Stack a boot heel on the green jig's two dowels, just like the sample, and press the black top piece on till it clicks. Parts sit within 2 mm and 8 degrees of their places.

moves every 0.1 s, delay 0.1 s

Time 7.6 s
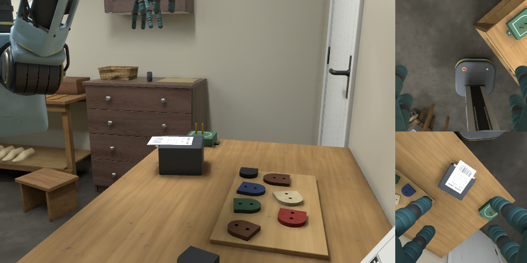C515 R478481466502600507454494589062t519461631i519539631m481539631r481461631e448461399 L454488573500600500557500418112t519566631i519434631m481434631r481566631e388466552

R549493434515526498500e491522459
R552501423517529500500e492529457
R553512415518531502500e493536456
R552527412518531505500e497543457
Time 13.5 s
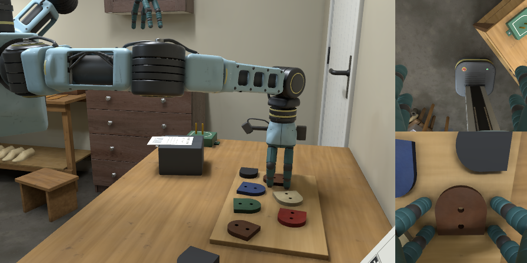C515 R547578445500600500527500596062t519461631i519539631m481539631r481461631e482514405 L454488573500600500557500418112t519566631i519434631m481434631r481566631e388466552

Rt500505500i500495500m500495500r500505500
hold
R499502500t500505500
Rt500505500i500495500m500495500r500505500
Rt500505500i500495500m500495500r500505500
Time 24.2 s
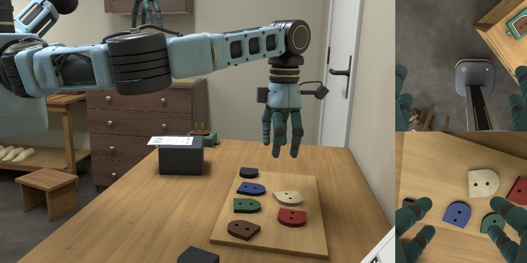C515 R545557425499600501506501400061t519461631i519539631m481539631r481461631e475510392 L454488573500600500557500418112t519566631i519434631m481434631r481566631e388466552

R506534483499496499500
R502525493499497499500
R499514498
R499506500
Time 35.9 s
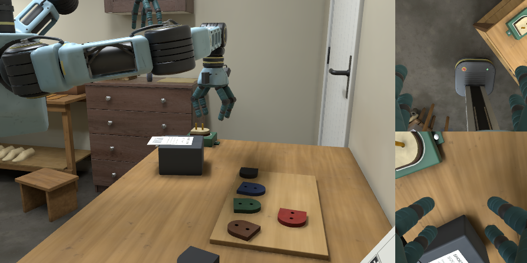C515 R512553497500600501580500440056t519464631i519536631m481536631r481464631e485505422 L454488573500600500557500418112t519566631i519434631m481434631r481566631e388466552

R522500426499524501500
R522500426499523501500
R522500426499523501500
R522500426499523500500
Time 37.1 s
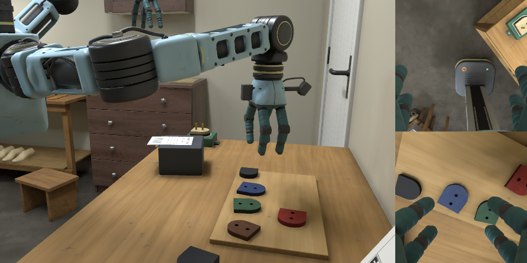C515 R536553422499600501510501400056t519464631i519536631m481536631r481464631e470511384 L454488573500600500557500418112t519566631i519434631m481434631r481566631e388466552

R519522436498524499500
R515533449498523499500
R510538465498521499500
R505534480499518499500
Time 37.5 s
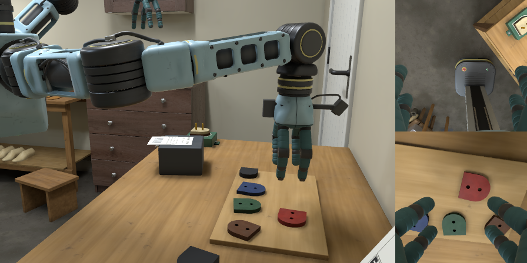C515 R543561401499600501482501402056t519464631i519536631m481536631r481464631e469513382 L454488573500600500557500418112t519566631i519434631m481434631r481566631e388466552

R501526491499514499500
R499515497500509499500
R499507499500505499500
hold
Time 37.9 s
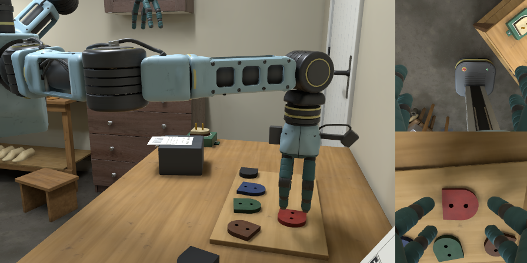C515 R544569398500600500467500406056t519464631i519536631m481536631r481464631e468514382 L454488573500600500557500418112t519566631i519434631m481434631r481566631e388466552

hold
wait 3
R498498501
R497498502
hold
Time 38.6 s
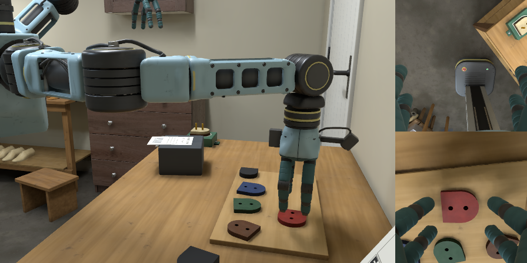C515 R544569398500600500466500406056t519464631i519536631m481536631r481464631e468514382 L454488573500600500557500418112t519566631i519434631m481434631r481566631e388466552

hold
hold
R499503501t500501500i500498500m500498500r500502500
R498508503t500505500i500493500m500493500r500507500
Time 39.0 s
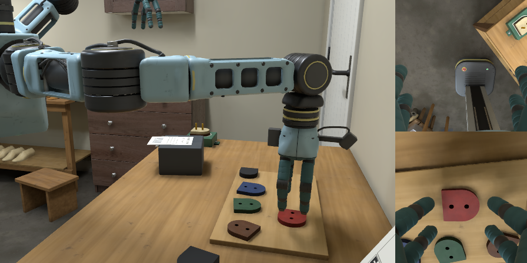C515 R544569398500600500466500406056t519464631i519536631m481536631r481464631e468514381 L454488573500600500557500418112t519566631i519434631m481434631r481566631e388466552

R498513503t500501500i500499500m500499500r500501500
R498516503
R499516502
R499514501
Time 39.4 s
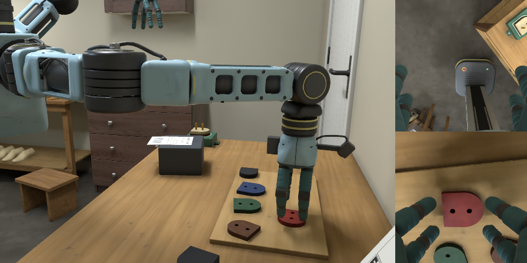C515 R543575399500600500466500406052t519465631i519534631m481534631r481465631e468515382 L454488573500600500557500418112t519566631i519434631m481434631r481566631e388466552

R498511501
R498508500
hold
R499502500
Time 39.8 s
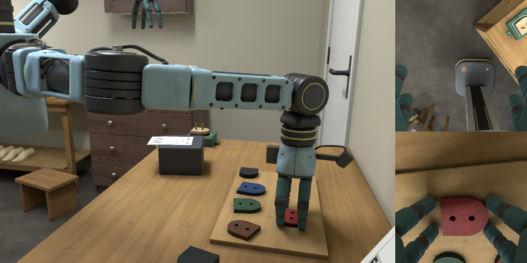C515 R543578399500600500466500406053t519465631i519535631m481534631r481465631e468516382 L454488573500600500557500418112t519566631i519434631m481434631r481566631e388466552

hold
Rm500501500
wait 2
Rt500505500i500495500m500495500r500505500
hold
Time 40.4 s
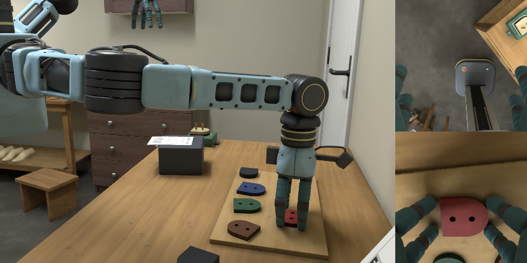C515 R543578399500600500466500406052t519466631i519535631m481535631r481465631e469516382 L454488573500600500557500418112t519566631i519434631m481434631r481566631e388466552

Rt500505500
Rt500505500i500495500m500495500r500505500
Rt500505500i500495500m500495500
Rt500499500i500499500m500500501r500500501
Rt500503499i500495499m500495499r500504499
Rr500505499
hold
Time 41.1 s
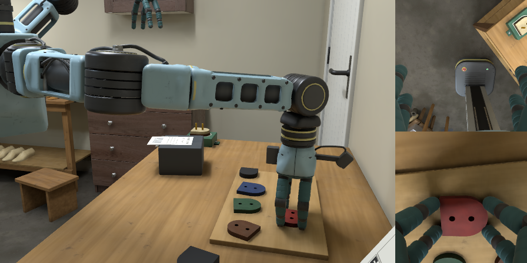C515 R543578399500600500466500406044t519471631i519531631m481532631r481470631e469516382 L454488573500600500557500418112t519566631i519434631m481434631r481566631e388466552

hold
R498495500
R498488500
R498474503m500495500
R496463508
R492454521
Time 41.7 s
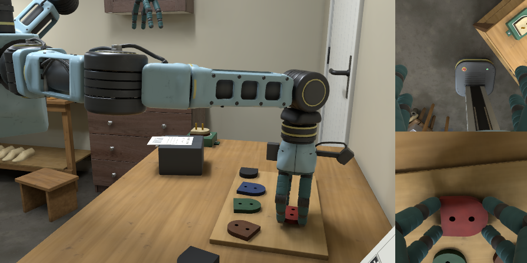C515 R543574400500600500466500406043t519471631i519531631m481532631r481470631e468515381 L455488573500600500557500418112t519566631i519434631m481434631r481566631e388466552

R487453536500499501500e503489504 Le503501500
R482463554500496501500
R477477567500491501500
R474490574500484500500
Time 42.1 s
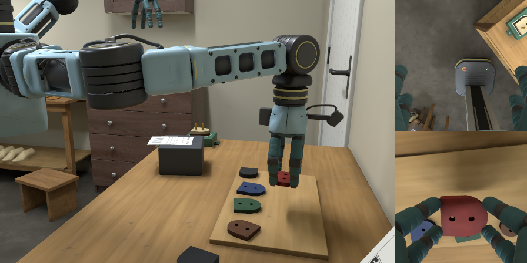C515 R539559413500600500468500405043t519471631i519531631m481532631r481470631e469512383 L454488573500600500557500418112t519566631i519434631m481434631r481566631e388466552

R473497577500478500500
R473499578500474500500
R473500578500471501500
R473500578501470501500e520493533
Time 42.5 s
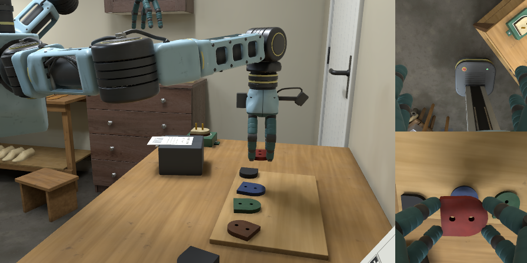C515 R531558438501600499493499400043t519471631i519531631m481532631r481470631e474511389 L454488573500600500557500418112t519566631i519434631m481434631r481566631e388466552

R473500578501470501500e521491539
R473500578501470500500
R473500578501470500500
R473500579501470500500
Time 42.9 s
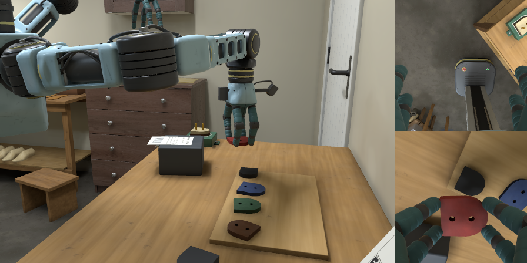C515 R523558461500600499523499403043t519471631i519531631m481532631r481470631e479509399 L454488573500600500557500418112t519566631i519434631m481434631r481566631e388466552

R473500579501470501500
R473500578501470501500
R473499578501470500500
R472500578501470500500e501496568
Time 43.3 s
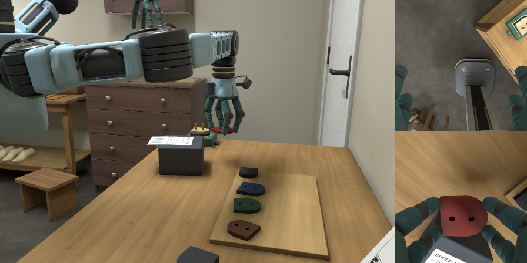C515 R514558491500600499559500419043t519471631i519531631m481532631r481470631e485507423 L454488573500600500557500418112t519566631i519434631m481434631r481566631e388466552

R472500578501470500500
R474500575501470500500
R476500569501470500500
R479503558501471500500
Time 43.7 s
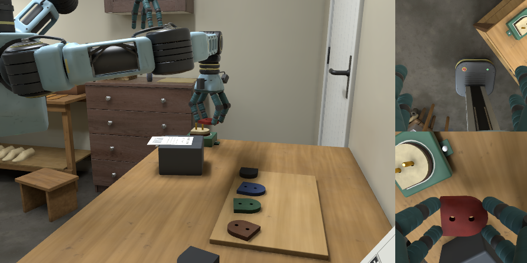C515 R506558514499600499581500441043t519471631i519531631m481532631r481470631e484506441 L454488573500600500557500418112t519566631i519434631m481434631r481566631e388465552

R483506546501473499500
R488508530501479499500
R493509517501485499500
R497506507501491500500
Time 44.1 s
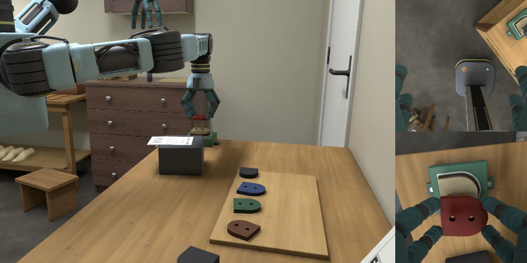C515 R500560532500600499596500471043t519471631i519531631m481532631r481470631e478508459 L454488574500600500557500418112t519566631i519434631m481434631r481566631e388465552

hold
hold
hold
hold
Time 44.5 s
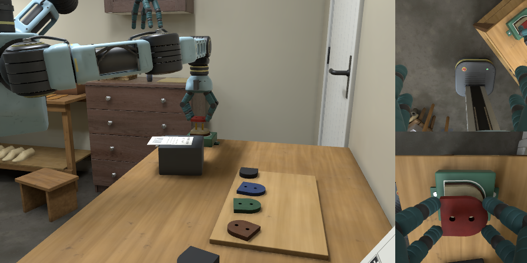C515 R500561533500600500597500477043t519471631i519531631m481532631r481470631e477508459 L454488574500600500557500418112t519566631i519434631m481434631r481566631e388465552

hold
hold
R500500498
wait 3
R498501499
R498502499
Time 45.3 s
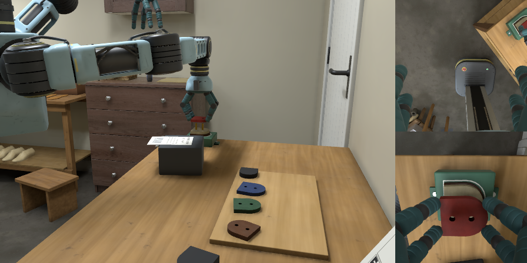C515 R500562533500600500597500477043t519471631i519531631m481532631r481470631e478508459 L454488574500600500557500418112t519566631i519434631m481434631r481566631e388465552

R498503500500501500500
R498504500
R498505500
R499506499
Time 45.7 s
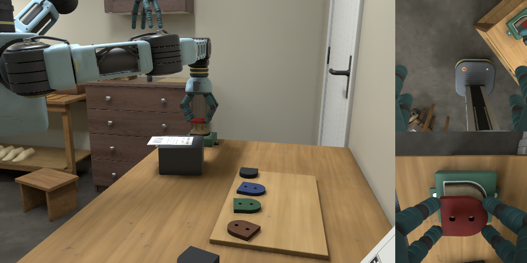C515 R500563533500600500597500476043t519471631i519531631m481532631r481470631e478509459 L454488574500600500557500418112t519566631i519434631m481434631r481566631e388465552

R499506499
R499507499
R499509499
R499511499
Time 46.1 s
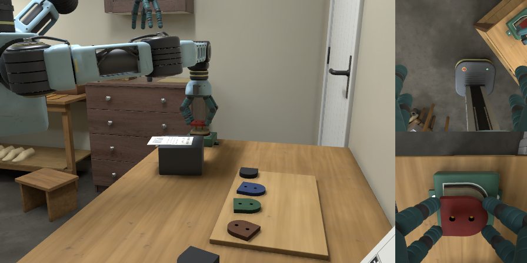C515 R500566533500600500597500476043t519471631i519531631m481532631r481470631e478510459 L454488574500600500557500418112t519566631i519434631m481434631r481566631e388465552

R499511499
R499509499
hold
hold
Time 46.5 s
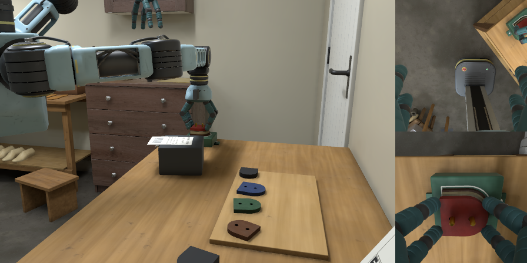C515 R500569533499600500597500476043t519471631i519531631m481532631r481470631e478512459 L454488574500600500557500418112t519566631i519434631m481434631r481566631e388465552

hold
Rt500502500i500496500m500496499r500503500
Rt500501500i500499500m500499500r500501500
Rt500499500i500501500m500501500r500499500
Rt500497500i500503500m500503500r500497500
Rt500497500i500503500m500503500r500497500
Ri500503500m500503500
Rt500498500i500501500m500501500r500498500
Rt500498500i500501500
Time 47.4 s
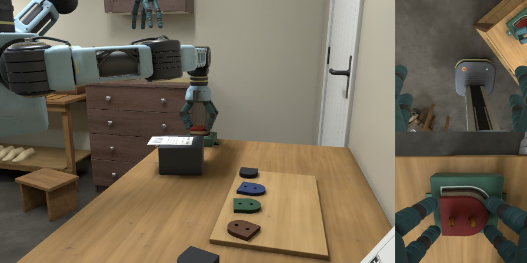C515 R500569533500600500597500476051t519467631i519534631m481535631r481467631e478512459 L454488574500600500557500418112t519566631i519434631m481434631r481566631e388465552

R499499499
R499494499r500499500
R499486498
R500473494
R501464487500502500500
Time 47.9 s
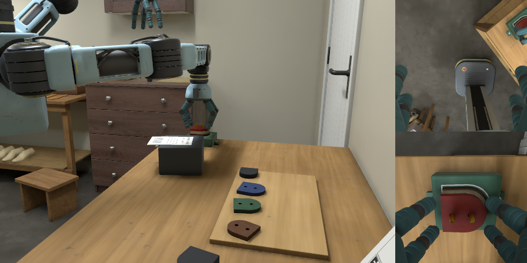C515 R500565533500600500597500476052t519466631i519534631m481535631r481466631e478510459 L454488574500600500557500418112t519566631i519434631m481434631r481566631e388465552

R503461469500503500500
R505466451500505500500
R508477434500505500500
R509489425500505500500
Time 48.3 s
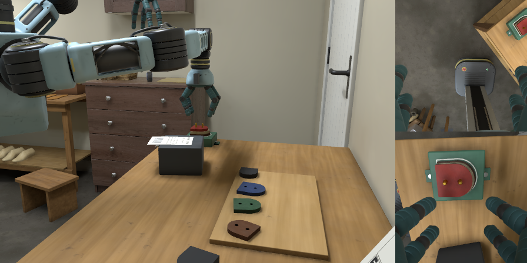C515 R501554522500600501596500472052t519466631i519534631m481535631r481466631e481506450 L454488574500600500557500418112t519566631i519434631m481434631r481566631e388465552

R510496422499505500500
R509499421499506501500
R509500421499506501500e495502430
R509500421499506501500
